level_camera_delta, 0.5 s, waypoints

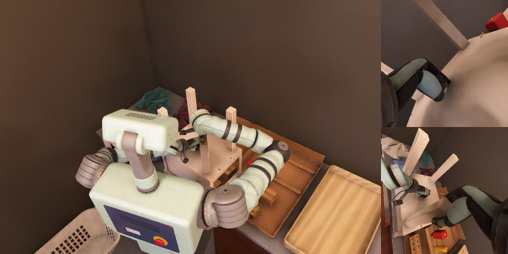R -31 896 873, 0 100 0, 7 0 100, 42, tips 13 12 105, 17 69 106, 4 65 105. L -52 1129 1022, 33 91 27, -71 42 -57, 0, tips 17 -37 68, 14 -42 105, 5 -36 63. Base. Camera 1373, -6 69 72, 100 9 0

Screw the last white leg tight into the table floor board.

R501501502500500500488t500507500i500490500m500498500 L501509501499500501500t500500500i500502500m500500501 B500500500
